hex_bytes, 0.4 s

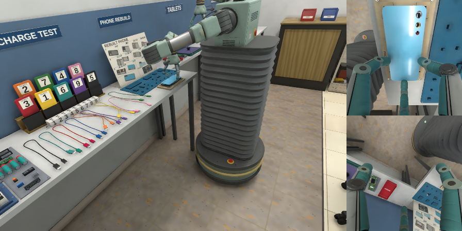R 193 227 1597, 0 100 0, -54 0 -84, 142, tips 0 -82 147, 71 41 147, -71 41 147. L -31 468 1235, 0 100 0, -100 0 5, 67, tips 0 41 147, 36 -21 147, -36 -21 147. Base. Camera 1310, -4 54 84, 100 8 0

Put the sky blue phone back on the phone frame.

80080080080080080000080080080080080080080080080080B80E876800800800A1A800800800800800800800800800800800800
